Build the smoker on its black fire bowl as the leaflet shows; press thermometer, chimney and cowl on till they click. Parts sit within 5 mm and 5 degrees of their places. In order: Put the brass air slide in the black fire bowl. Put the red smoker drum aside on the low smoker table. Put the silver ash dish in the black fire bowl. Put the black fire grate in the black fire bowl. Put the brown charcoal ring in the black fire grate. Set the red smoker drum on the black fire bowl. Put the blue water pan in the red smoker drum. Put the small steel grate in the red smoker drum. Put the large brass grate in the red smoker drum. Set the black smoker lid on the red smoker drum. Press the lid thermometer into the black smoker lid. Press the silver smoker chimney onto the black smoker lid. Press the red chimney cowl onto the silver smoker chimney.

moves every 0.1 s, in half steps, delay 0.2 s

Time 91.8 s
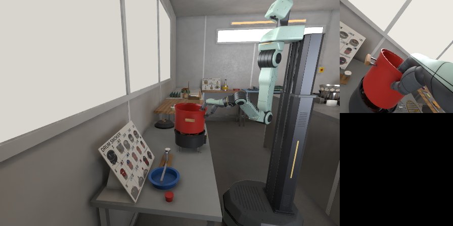C515 R559579539457586528427449545001t520544649i528565650m506565649r484572645e671587554

R501506506494502501500
R501514506496502500500
R500518504500502502500
R500516502
R502512500
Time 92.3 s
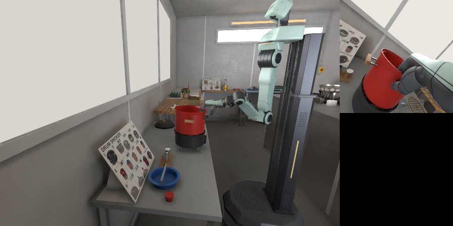C515 R559582540460589524426454549001t520544649i528565650m506564649r484571645e671587554

R502508500
R502504500
R502502500
hold
Rt506535484m500493496r501494497
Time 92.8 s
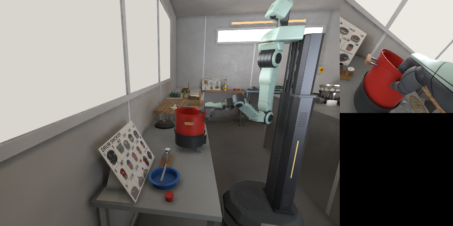C515 R559586540460589524426454549001t520545649i528565650m506564649r484571645e673587555

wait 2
R498504502500500500500t503519494i499491497m500496499r500497499
Rt500499500i500499500m501500500r499500500
Ri500501500
R502500500t500499500m500500499r500501500
R504480500i500499499m500501499
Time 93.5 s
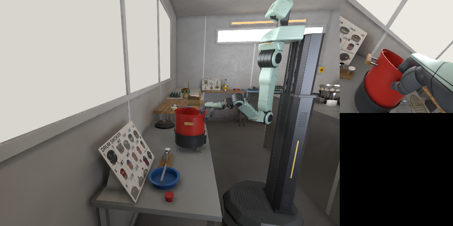C515 R559586540461589523425455549004t520543649i528568651m506565650r484572645e672587554

R502456500t500499500i500500499r501501500
R500438500t500496500i500504500m500505500r500505500
R500436500t500493499i500509500m499510500r500507499
R500450500t500492498i499510500m499513500r500511500
R500468500t500490498i499511500m500512501r500511500
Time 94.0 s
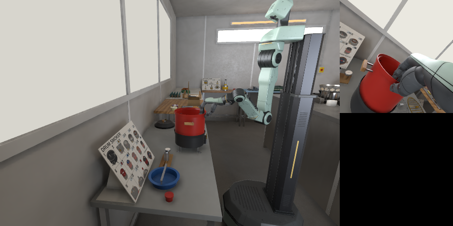C515 R559576540460589524426454549014t519537650i528570650m506569649r484576645e669588553

Rt500490499i499508500m500508501r500509501
R498496500t500496500i500505500r500504500
Rt500501501r499500500
R500500500r500498500
Rr500498500
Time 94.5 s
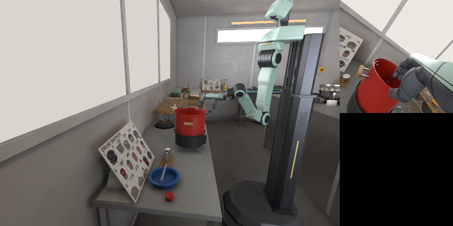C515 R559570540460589524426454549038t519526648i527583650m505584650r484589645e664588550

Rr500497500
Rt500499500i500502500r500498500
Rt500491502i500512502m500507501r500493497
Rt500476502i502527502m501520502r501478484
Rt500469500i503531500m502529501r502465461
Rt500469497i503527497m503530500r502473448
Ri502516497m502523498r502487459
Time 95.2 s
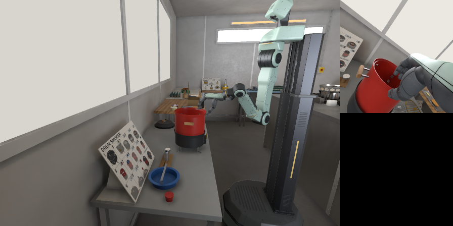C515 R559570540460589524426454549048t519522650i528592652m505588651r484581643e664588550

Rr501498476
hold
Rr500500495
R494496487498500500500t500507501i500496501m500497500
R483490462496496500500t500511501i500493501m500493500
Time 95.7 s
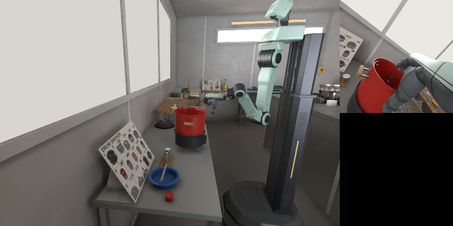C515 R559570540460589524426454549115t519487648i531626649m508626650r487548582e664588550

R470492431492490503500t500513501i500491501m500490500
R459498406486482504500t500511500i500491500m500489500
R453510395480478502500t500511500i500490500m500489500
R451526395478474503500t500511500i500490500m500489500
R448542400478474501500t500511500i500490500m500489500
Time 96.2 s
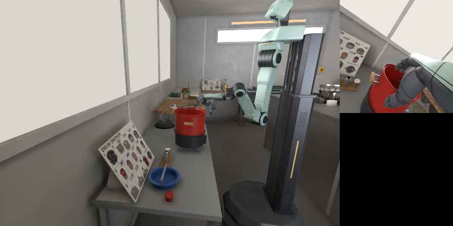C515 R553569526457589516423455546094t519502649i531615651m508615650r487548580e657587544

R446554404480478498500t500511500i500490500m500490500
R445564408483482496500t500510500i500490500m500490500
R445570410487482493500t500509500i500490500m500489500
R445572412491484489500t500508500i500490500m500489500
R445572412492486487500t500508500i500490500m500489500
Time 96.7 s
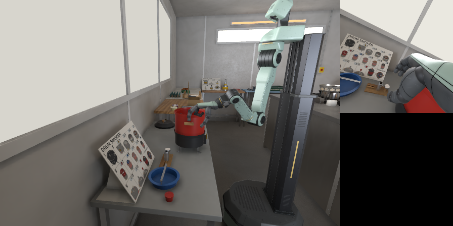C515 R538581497458590491414464537061t519518649i531598650m508598650r487548580e649586539

R447570412496486484500t500508500m500494500
R447566414500486480500t500503500i500493500m500494500
R450560419500488480500t500503500i500495500m500496500
R455554429502490480500t500504499i499495499m500496499r500500499
R460548438504490479500t500500499i500498500m500499500
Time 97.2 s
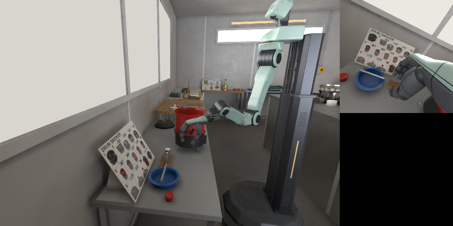C515 R524601472474595483406479526035t519530649i531584651m508584650r487548580e634580527

R465546444504490481500t500501500m500499500
R468548449502492484500
R470546455503494488500
R478538466501496492500
R487530477500498496500
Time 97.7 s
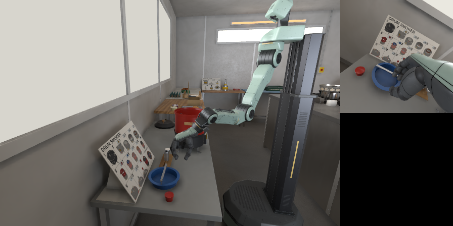C515 R514615455494599485401496517030t519532649i531580650m508581650r487548579e617568514

R495518491
R498506498
hold
R500500500
hold
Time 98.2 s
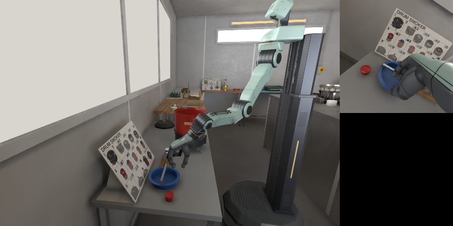C515 R511622449498599486401500515029t520532649i531580651m508580650r487548579e611561509

hold
B502500500
B511500500
B525500500
B536500500
B539500499
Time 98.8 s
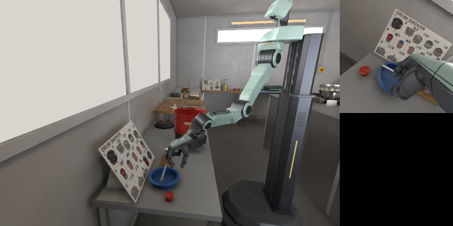C515 R508621450497599486401499515029t520532649i531580651m508580650r487548579e609561510

B534500499
B522500500
hold
hold
hold
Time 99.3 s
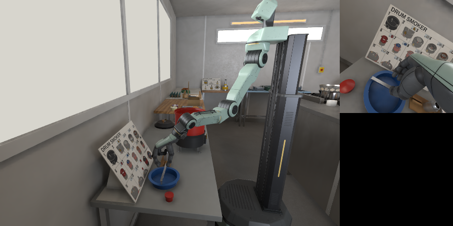C515 R491622453498599486401501515029t520532649i531580651m508580650r487548579e592561513

hold
hold
hold
hold
hold
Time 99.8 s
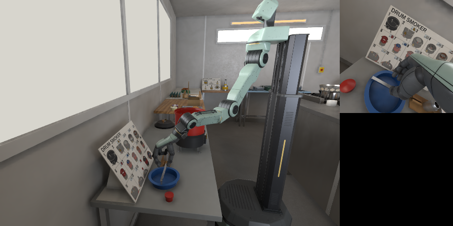C515 R492622453498599486401500515029t520532649i531580651m508580650r487548579e592561513

hold
hold
hold
R500516500500498500500
R498534500
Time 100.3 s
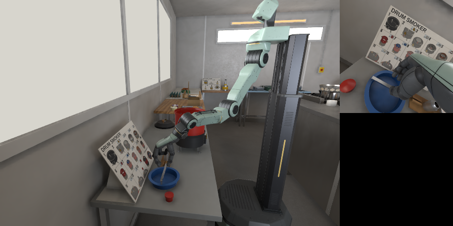C515 R492622453498599486401500515029t520532649i531580651m508580650r487548579e592561513

R498544500502498500500
R498542500t500501500i500498499m500498500
R500532500t500503499i500496499
R502520500t500507499i499495499m500497499r500501498
R502508500t500501500i500501500m500499500r500500501
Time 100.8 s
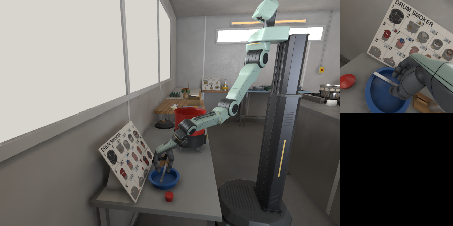C515 R491632453499599487401500513027t520533649i531579650m508579650r487548579e591560512

Rt500503500i500499500m500498500r500500499
Rt500497501i500502501m500501501r500500501
Rt500499500i500499500m500499500
Rt500503500i500496500m500496500r500500501
Ri500495500m500495500
Rt500504500i500495500m500495500
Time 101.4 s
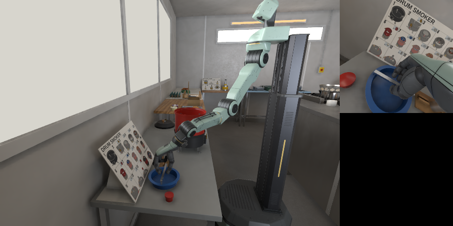C515 R492633453498599487401500513023t520535648i531577650m508577650r487549579e590559512

Rt500503500i500495500m500495500
Rt500503500i500495500m500495500
Rt500503500i500495500m500495500
Rt500499500i500494500m500498500
Rt500505499i499497499m500497499
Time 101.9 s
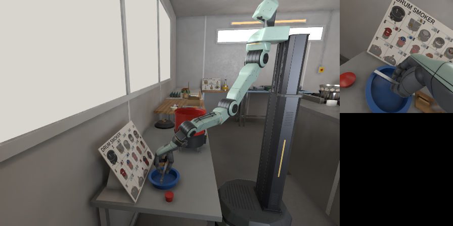C515 R492633453498599487401500513010t520540649i531569650m508569650r487548580e590559512

Rt501515495i498494497m500493496r500500497
Rt502525491i498491495m499490494r500500496
Rt503525490i498489495m499489494
Rt503524491i498488496r500500497
Rr500500497
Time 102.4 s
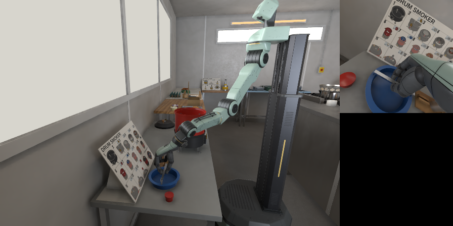C515 R492633453498599487401500513006t520542648i531568650m508568649r487548576e590560512

Rr500500497
Ri498488495r500501497
Rr500501497
hold
Rr500501497
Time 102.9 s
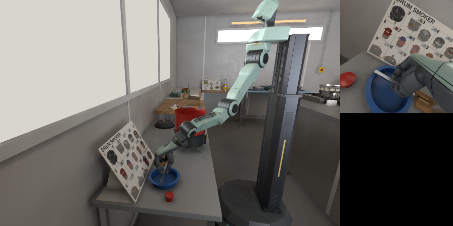C515 R492633453498599486401500514006t520542648i531567650m508567649r487549572e591560512

hold
hold
R500478500r500502499
R500454500
R500436500
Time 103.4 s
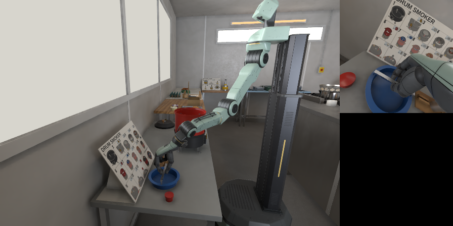C515 R492633453498599487401500514006t520542648i531567650m508567649r487550568e590560512

R500430502
R498430500
R498438500
R500454500
R500470500
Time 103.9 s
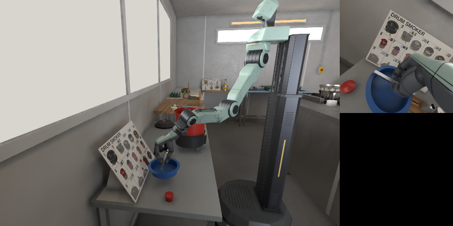C515 R492616453498599486401500514006t520542648i531567650m508568649r487552568e592561513

R500484500
R500494500
hold
hold
R500496500
